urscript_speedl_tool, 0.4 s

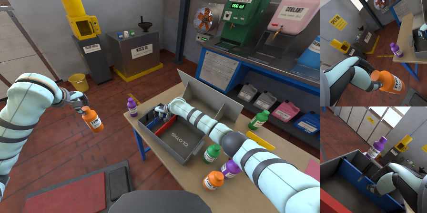R -17 596 469, -17 98 -4, -72 -10 69, 1, tips 13 31 104, 17 44 105, 3 44 105. L -308 371 335, 0 100 0, 9 0 -100, 21, tips 13 -23 105, 17 -58 105, 4 -55 105. Base. Head 0 45. Camera 1503, 0 72 69, 100 0 0

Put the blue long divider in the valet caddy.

speedl(in_tool([0.000, 0.000, 0.000, 0.00, 0.00, 0.00]), a=5) # right
rq_move(209) # right
set_thumb([0.000, -0.022, 0.001]) # right
set_index([0.000, 0.024, 0.001]) # right
set_middle([0.000, 0.025, 0.001]) # right
speedl(in_tool([0.000, 0.000, 0.000, 0.00, 0.00, 0.00]), a=5) # left
rq_move(235) # left
set_thumb([-0.001, 0.005, 0.000]) # left
set_index([0.000, 0.000, 0.000]) # left
set_middle([-0.002, -0.003, 0.001]) # left
set_base([0.000, 0.000, 0.000])
set_head([0.00, 0.00])
